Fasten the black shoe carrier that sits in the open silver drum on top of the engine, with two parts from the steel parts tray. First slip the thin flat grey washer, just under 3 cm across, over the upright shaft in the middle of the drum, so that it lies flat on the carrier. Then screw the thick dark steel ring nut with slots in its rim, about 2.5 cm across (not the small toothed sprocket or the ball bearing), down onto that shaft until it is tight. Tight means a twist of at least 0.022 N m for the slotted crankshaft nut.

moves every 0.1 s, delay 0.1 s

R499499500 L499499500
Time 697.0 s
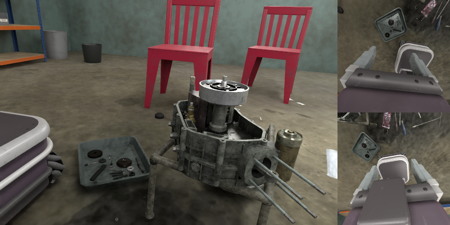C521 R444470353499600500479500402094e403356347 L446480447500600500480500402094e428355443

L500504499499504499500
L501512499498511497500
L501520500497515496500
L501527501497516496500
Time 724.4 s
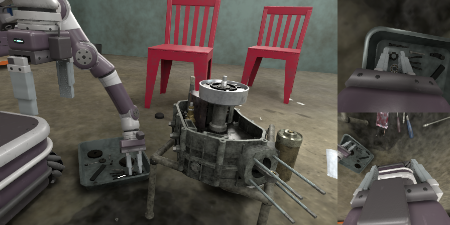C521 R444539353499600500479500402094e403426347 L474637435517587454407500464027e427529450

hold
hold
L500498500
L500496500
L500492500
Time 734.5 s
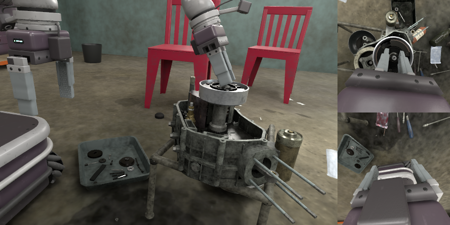C521 R444539352499600500479500402094e403426347 L535530385544587480458500409027e446453413

L492499497
L507499491
L518499490
L516499495
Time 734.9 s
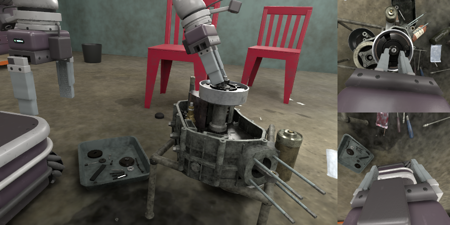C521 R444539353499600500479500402094e403426347 L533530385544587480459500409027e445453413

L506499503
L492498509
L481499509
L483498504
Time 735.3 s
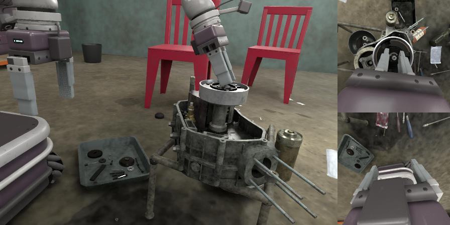C521 R444539352499600500479500402094e403426347 L536530384544587480458500409027e447457413

L492498497
L507500491
L518500490
L515500495
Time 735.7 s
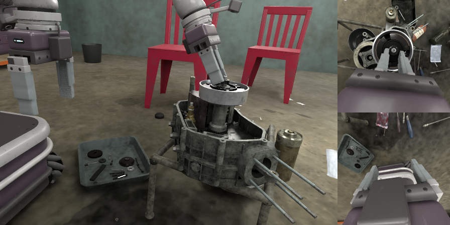C521 R444539353499600500479500402094e403426347 L533530385545587480459500409027e445453413

L505499503
L492498509
L482499509
L483499504
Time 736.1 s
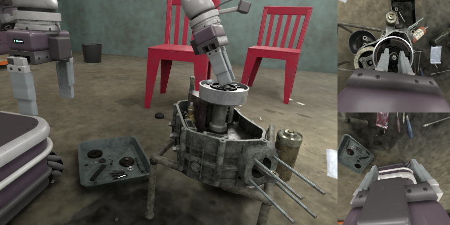C521 R444539352499600500479500402094e403426347 L535530385544587480458500409027e446454413

L492499497
L507499491
L518499490
L515499495
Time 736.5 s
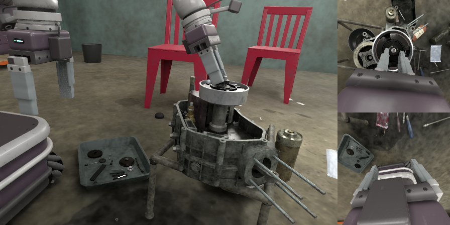C521 R444539353499600500479500402094e403426347 L534530384544587480459500409027e447457412

L506499503
L493498508
L482499509
L484499504
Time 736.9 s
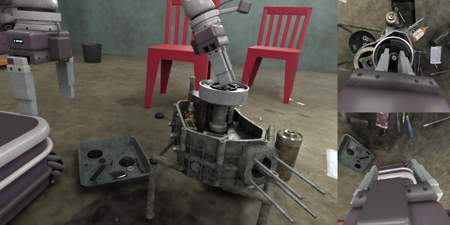C521 R444539352499600500479500402094e403426347 L536530384544587480458500409027e447457413

L493499497
L507499491
L516499490
L514499496
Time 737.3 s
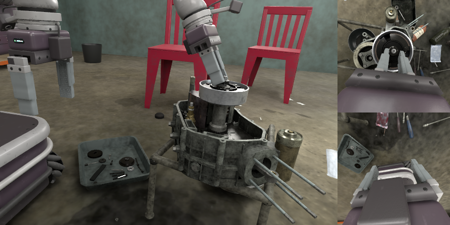C521 R444539353499600500479500402094e403426347 L533530385544587480459500409027e446454413

L505499503
L493498508
L483498508
L485498504
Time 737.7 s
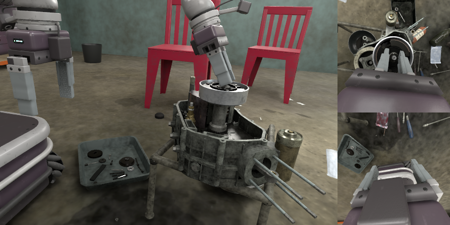C521 R444539352499600500479500402094e403426347 L535530385544587480458500409027e446454413

L493498497
L506500491
L516499491
L514499496
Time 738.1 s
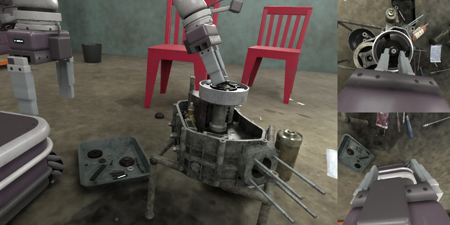C521 R444539353499600500479500402094e403426347 L534530384544587480459500409027e447457412

L506499502
L499499503
L496499500
L496499499
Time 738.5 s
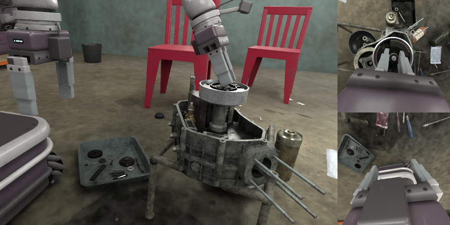C521 R444539353499600500479500402094e403426347 L537530384544587480458500409026e447458412

hold
hold
hold
L493499505
L487499509
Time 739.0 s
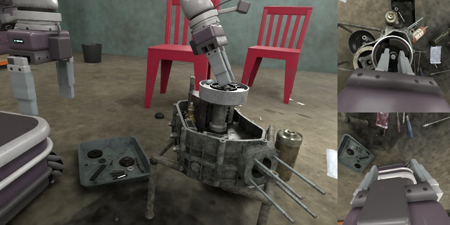C521 R444539353499600500479500402094e403426347 L536530384544587480458500409026e446456413

L488498504
L494498496
L506498491
L516499491
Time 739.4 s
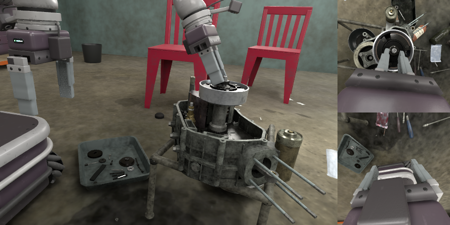C521 R444539353499600500479500402094e403426347 L533530385545587480459500409027e446454413

L514500496
L505499503
L493499508
L484499508
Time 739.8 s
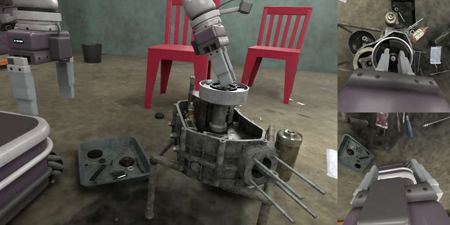C521 R444539353499600500479500402094e403426347 L537530384544587480458500409027e447457413

L485499503
L493499496
L506499492
L515499491
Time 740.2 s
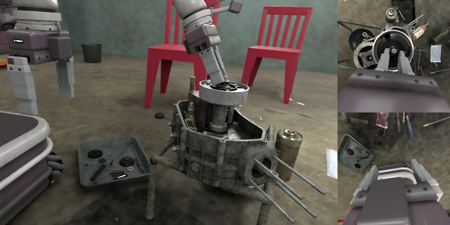C521 R444539353499600500479500402094e403426347 L533530385545587480459500409027e446454413

L513499496
L505499503
L493499508
L485498508
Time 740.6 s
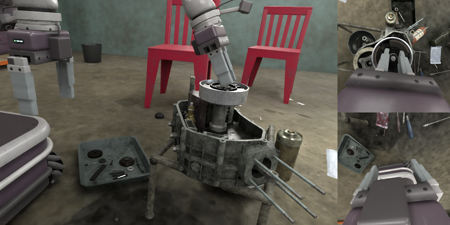C521 R444539353499600500479500402094e403426347 L537530384544587480458500409027e447458413

L486498503
L493499496
L505500492
L514499492
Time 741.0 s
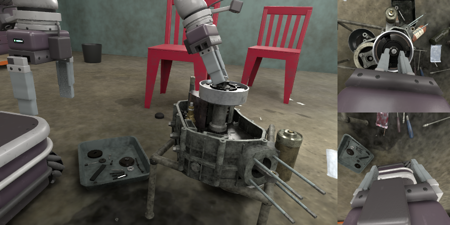C521 R444539353499600500479500402094e403426347 L533530385545587480459500409027e446454413

L513499496
L505499503
L494499508
L486498508
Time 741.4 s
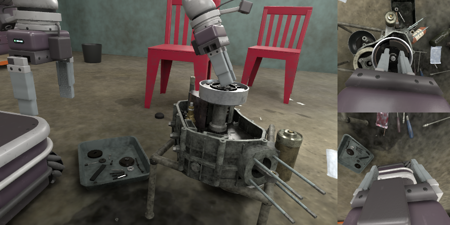C521 R444539353499600500479500402094e403426347 L537530384544587480458500409027e447458413

L487499503
L493499496
L504499492
L513499492
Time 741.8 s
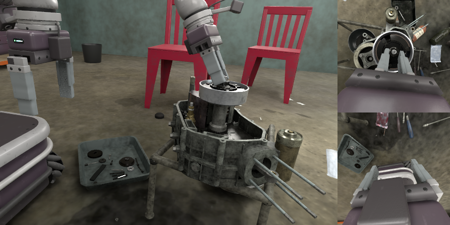C521 R444539353499600500479500402094e403426347 L533530385544587480458500409027e446455413

L512499497
L505499503
L495499507
L487498507
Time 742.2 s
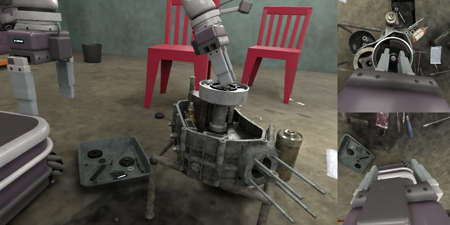C521 R444539353499600500479500402094e403426347 L537530384544587480458500409027e447460412

L487498503
L493498496
L504499492
L512500492
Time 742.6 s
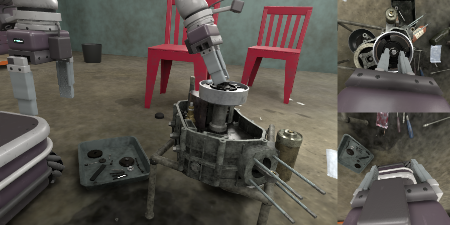C521 R444539353499600500479500402094e403426347 L533530385545587480458500409027e445453413

L511500497
L504500503
L495499508
L487498507
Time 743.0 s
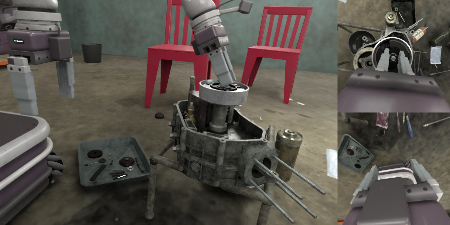C521 R444539353499600500479500402094e403426347 L537530384544587480458500409027e447458413

L488498502
L494498496
L504500492
L512500493
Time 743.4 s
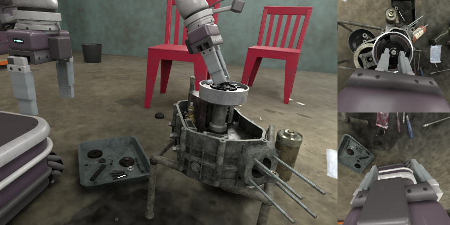C521 R444539353499600500479500402094e403426347 L534530384545587480458500409027e446455412

L510500497
L504500503
L495498507
L488498507
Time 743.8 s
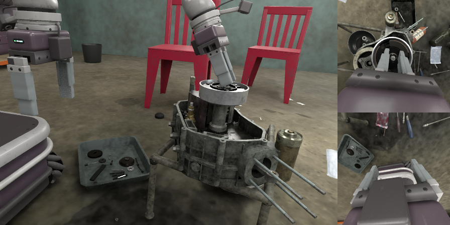C521 R444539353499600500479500402094e403426347 L537530384544587480458500409026e447460412

L488498502
L494499496
L504499493
L511500493
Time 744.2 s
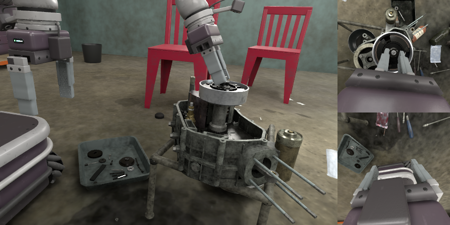C521 R444539353499600500479500402094e403426347 L534530384545587480458500409027e446455412

L510499497
L504499503
L496499507
L489499507
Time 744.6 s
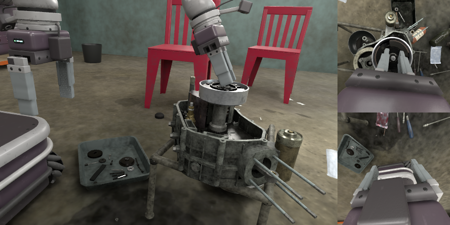C521 R444539353499600500479500402094e403426347 L537530384544587480458500409027e447458413

L489499502
L494499496
L503499493
L510499493
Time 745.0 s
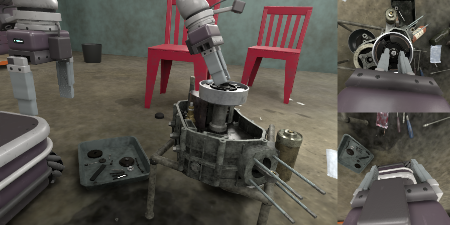C521 R444539353499600500479500402094e403426347 L534530384544587480458500409027e446456412

L509499498
L505499503
L499498503
L495499500
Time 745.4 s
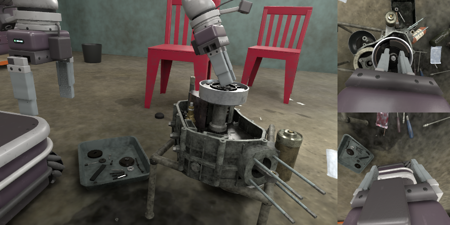C521 R444539353499600500479500402094e403426347 L537530384544587480458500409027e447459412

hold
hold
L499499500
hold
hold
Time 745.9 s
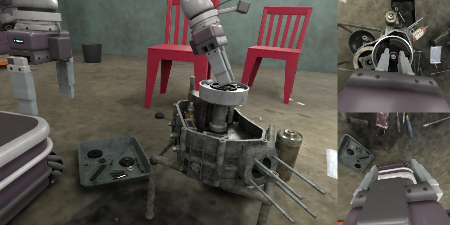C521 R444539353499600500479500402094e403426347 L536530384544587480458500409026e447458412

L496499504
L492499506
L492499502
L495498496
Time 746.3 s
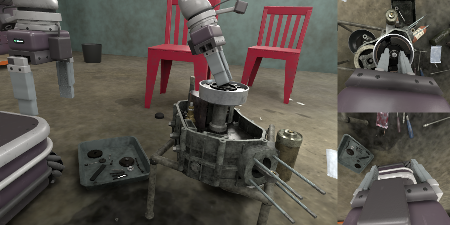C521 R444539353499600500479500402094e403426347 L535530385544587480458500409027e446455413

L503499493
L511499493
L510500497
L504499503
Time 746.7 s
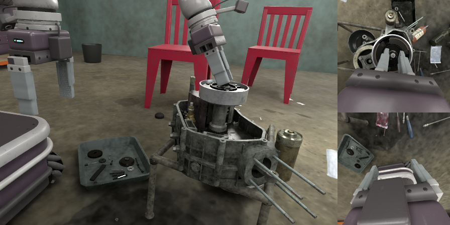C521 R444539353499600500479500402094e403426347 L537530383544587480458500409027e447460412

L496499507
L489499506
L489499502
L494498496
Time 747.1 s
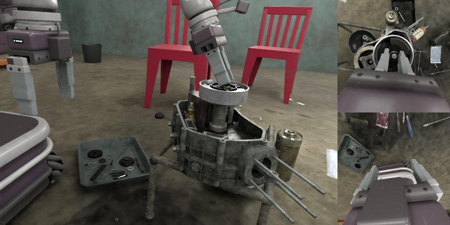C521 R444539353499600500479500402094e403426347 L535530385544587480458500409026e446455413

L503499493
L510499493
L509499498
L504499504
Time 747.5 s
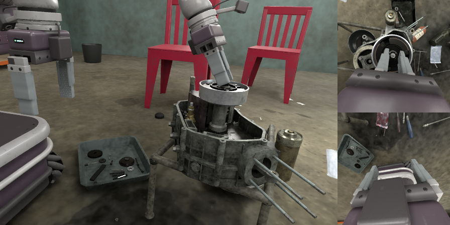C521 R444539353499600500479500402094e403426347 L536530383544587480458500409027e447458412

L496499507
L489499506
L490499501
L495499496
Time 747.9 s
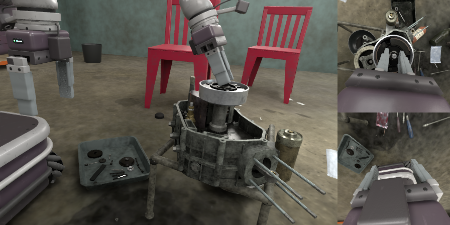C521 R444539353499600500479500402094e403426347 L535530385544587480458500409027e446455413

L503499493
L509499494
L509499498
L504499503
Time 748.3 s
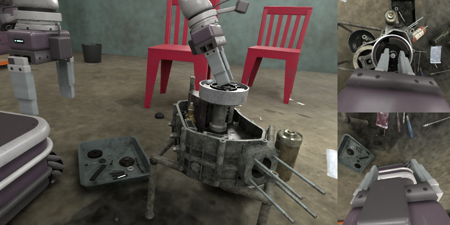C521 R444539353499600500479500402094e403426347 L537530383544587480458500409027e447460412

L496498507
L490498506
L490498501
L495498496
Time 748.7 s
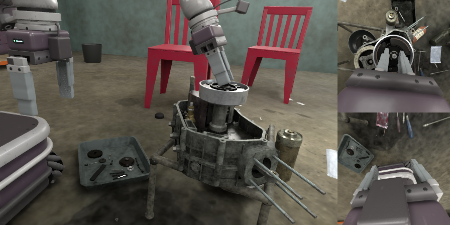C521 R444539353499600500479500402094e403426347 L535530385544587480458500409027e446455413

L502499493
L508500494
L508500498
L504499503
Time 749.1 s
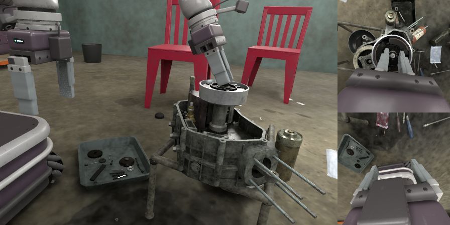C521 R444539353499600500479500402094e403426347 L536530383544587480458500409027e447459412

L497499506
L491499506
L490499501
L494499496
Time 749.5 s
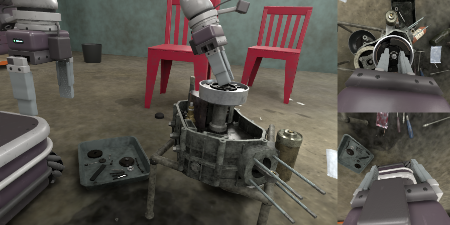C521 R444539353499600500479500402094e403426347 L535530385544587480458500409027e446455413

L502499493
L509498494
L508498498
L504498504
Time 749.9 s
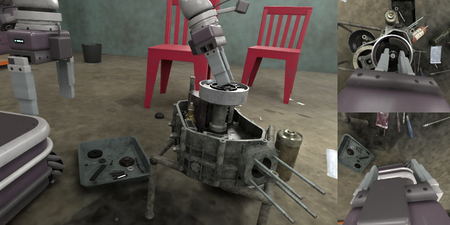C521 R444539353499600500479500402094e403426347 L537530383544587480458500409027e447460412

L497499507
L491500505
L490499501
L494499496
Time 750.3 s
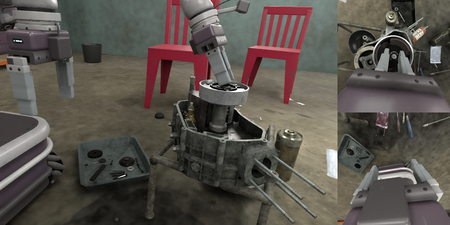C521 R444539353499600500479500402094e403426347 L535530385544587480458500409027e446456413

L503499493
L509499494
L507499499
L503499504
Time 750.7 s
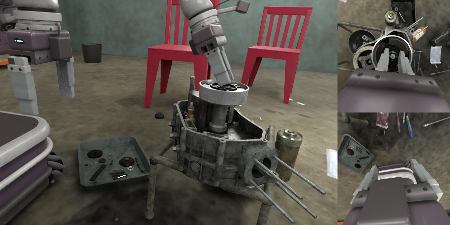C521 R444539353499600500479500402094e403426347 L536530383544587480458500409027e447459412

L497499506
L491499505
L490499501
L494499496
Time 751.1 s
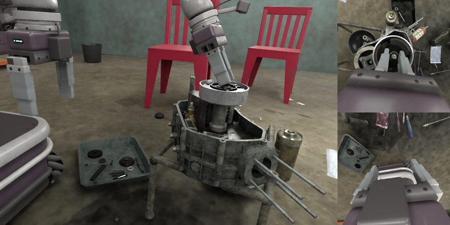C521 R444539353499600500479500402094e403426347 L535530385544587480458500409026e446456413

L503499493
L509499494
L508499498
L504499504
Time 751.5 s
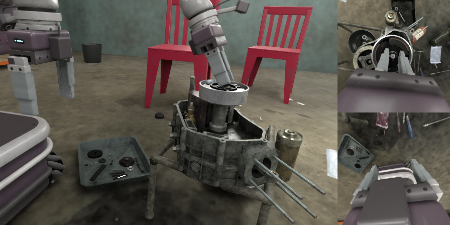C521 R444539353499600500479500402094e403426347 L536530383544587480458500409027e447459412

L497498507
L490499505
L490499501
L494499496
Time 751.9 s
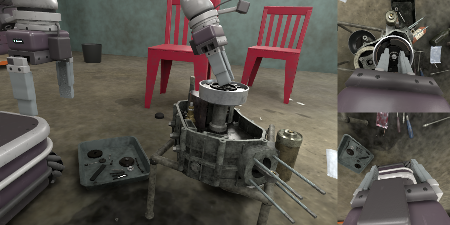C521 R444539352499600500479500402094e403426347 L536530385544587479458500409027e447457413

L503498493
L508499494
L508499498
L505499503
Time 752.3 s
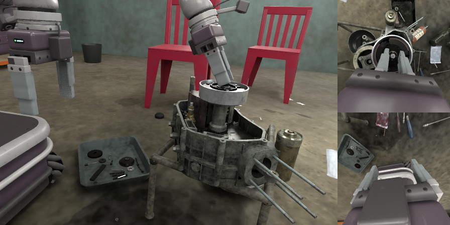C521 R444539353499600500479500402094e403426347 L536530383544588480458500409027e447460412

L500498503
L495499500
L495499500
hold
